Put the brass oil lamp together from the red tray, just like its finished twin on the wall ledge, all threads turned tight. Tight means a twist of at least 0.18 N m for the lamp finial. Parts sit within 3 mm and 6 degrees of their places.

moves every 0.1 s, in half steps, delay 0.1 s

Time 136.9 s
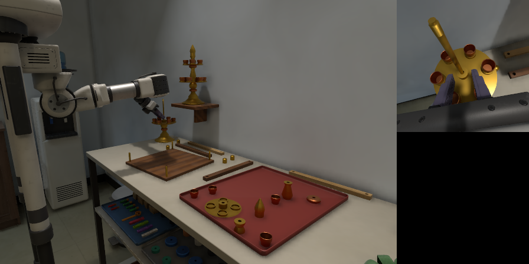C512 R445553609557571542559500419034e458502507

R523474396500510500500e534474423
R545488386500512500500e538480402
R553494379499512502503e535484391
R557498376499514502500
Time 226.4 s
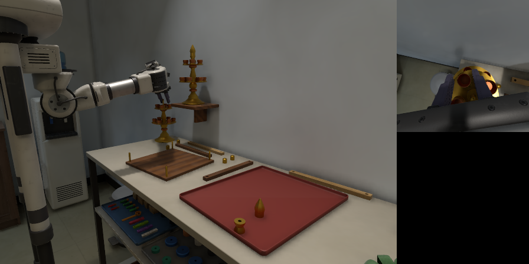C512 R451531624522586545590500456037e454497511

R511440440500520500500
R516468406500532500500
R520490381500540500500e537474413
R521502367500544500500e534474405
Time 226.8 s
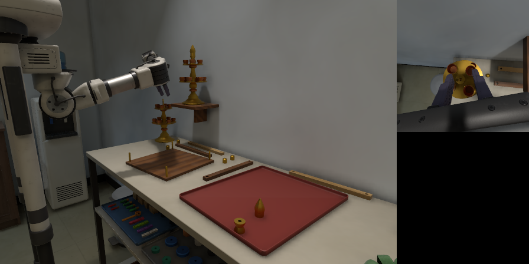C512 R454523606531586540579500438037e459491498

R522504361500546500500e528476404
R522504361500548500500e523482405
R525506360498548499500e515482410
R526508361498548499500e510482407
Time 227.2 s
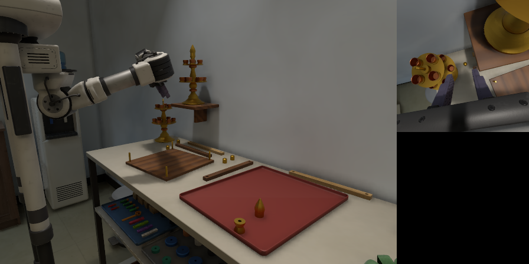C512 R459524578543585528554500416037e465487478

R529508361498548499500e507486405
R529508361500548500500e502492405
R531508362500548500500e497494402
R535510362498548499500e492496402
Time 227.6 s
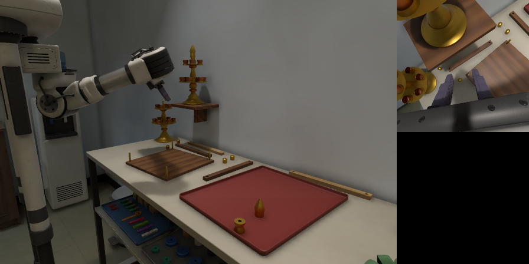C512 R465525549551585513523501403037e465485458

R537512363498548499500e488500402
R539512364498548499500e482502401
R541514365498548499500e476506402
R541514365497548501500e463490397
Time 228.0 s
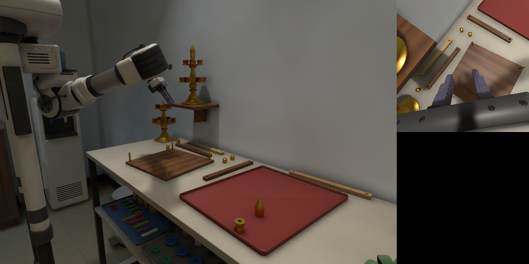C512 R473527520553584495489501401037e462485437

R541514365497548501500e448472400
R539512364498548499500e446480404
R538512366498548499500e449500410
R540512366498548499500e451510416
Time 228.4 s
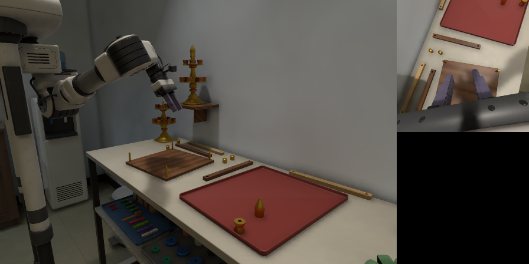C512 R480530492548584476456500410037e451482416

R540514366498548499503e449512424
R539516368498546499500e449514431
R538522370498546499500e452516439
R541526372498546499500e453510449
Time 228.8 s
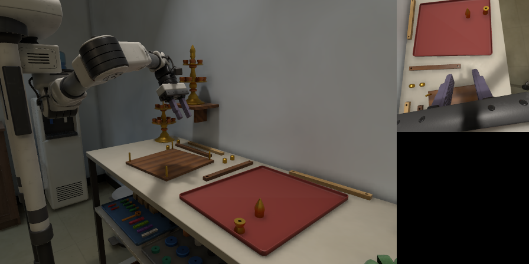C512 R489534464538584461428500430037e440486401

R542532375498546499500e451486464
R544536378498546499500e460486473
R545542381498544499500e476506478
R545550386498542499500e490526481
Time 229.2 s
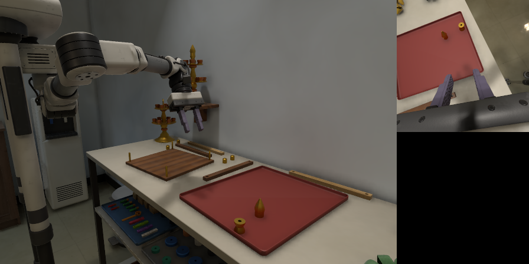C512 R498541438523583450409500458040e433485395

R548556389498542499500e501532487
R550560393498540499500e509540491
R550566397498540499500e517542498
R551568400498540499500
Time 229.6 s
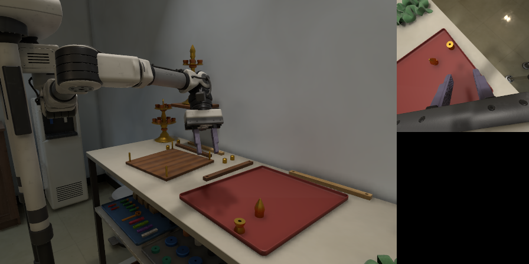C512 R507554415507583444401499487040e434493392

R551568400498540499500
R552568401498538499500
R550568406498536499500
R544566417498532499500e540550527
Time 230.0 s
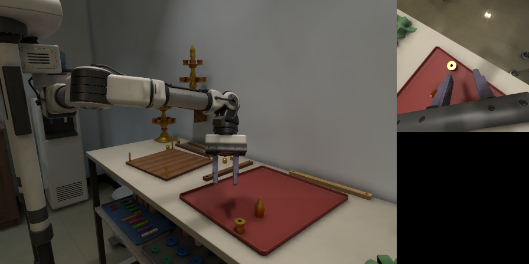C512 R517568394490582444401499516040e441505395

R533562441498524499500e531538526
R519552469499512497500
R509538491
hold
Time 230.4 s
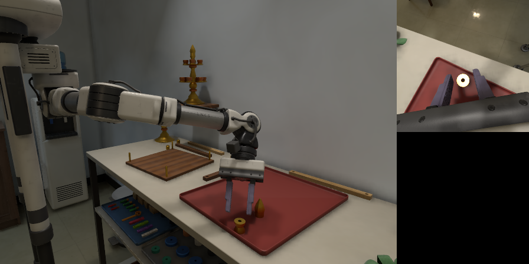C512 R522579385484582445404500527040e445512399

hold
hold
R502500501
R502508501
R503522502
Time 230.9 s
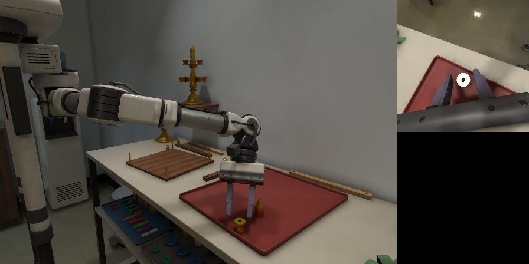C512 R522579385485582445404500527040e445512399

R503532502
R503530502
R503520499
hold
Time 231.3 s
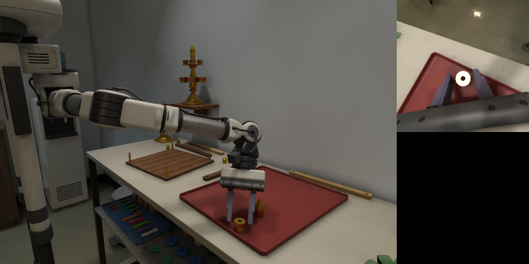C512 R523585385485582445404500527040e446516400

hold
hold
R499500502500500500475
hold
R500500500
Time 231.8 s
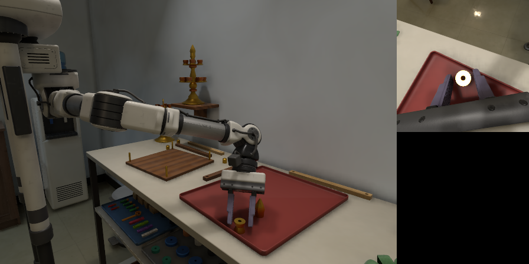C512 R523586385485582445404500527040e446516400

hold
hold
hold
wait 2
R500476500
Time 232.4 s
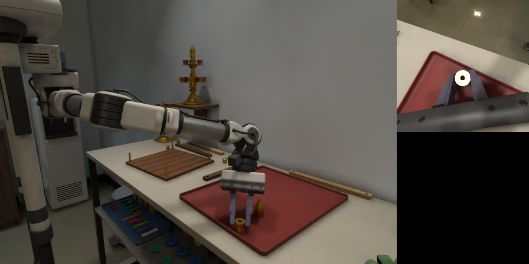C512 R523586385485582445404500527027e446516400

R499446502
R492416514500496500500e485448490
R482402529500492500500e478434486
R465410559499482502500
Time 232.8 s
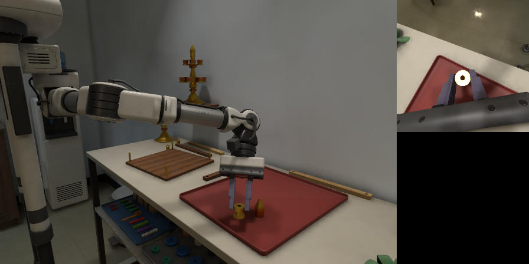C512 R521571388487582444403501523027e443506398

R451432585499474502500
R439450601499468502500
R436458607500466500500e469458485
R435462608502466501500e477462492
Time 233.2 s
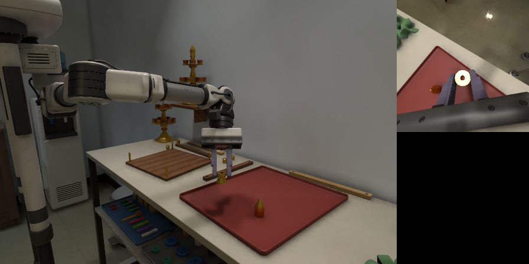C512 R510558408500582442400501502027e436497393

R437464609502466501500e487468499
R440466613501466503500e498472508
R441466616499466502500e507474516
R443468619500466500500e519478524
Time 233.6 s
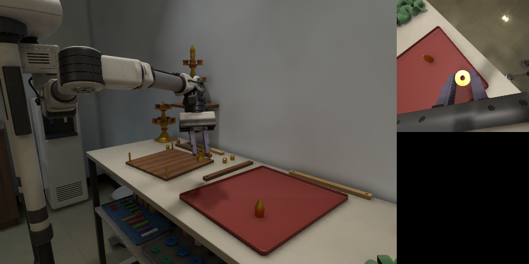C512 R497551431514582444403500477027e435490394

R446472619502464501500e525480530
R448474620501464503500e534482537
R450476623501464503500e544484549
R453480627500464500500e551484560
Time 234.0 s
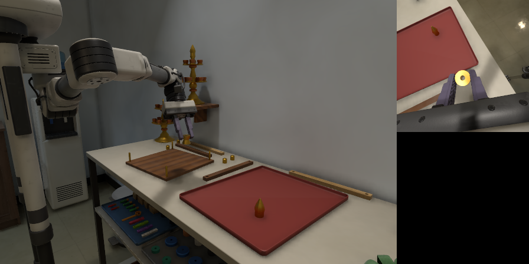C512 R486545456527582449412500452027e441486402

R453482627500464500500e554484571
R453482630502464501500e557486579
R455484631502464501500e555486590
R456484629502462501500e550486596
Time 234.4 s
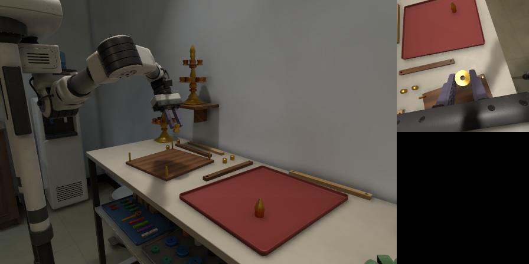C512 R476541483540582458427500431027e453482418

R456484629500462500500e546488603
R455484631500464500500e541488612
R455484631502464501500e531488613
R456484629502464501500e523490611
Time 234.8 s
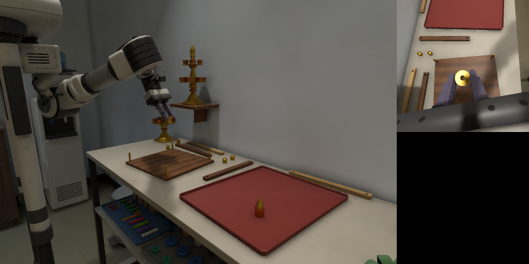C512 R467538510549582470448500415027e461480442

R456482629502462501500e516494612
R458482630500462500500e507492611
R460482631500464500500e499492609
R464480631500464500500e493494604
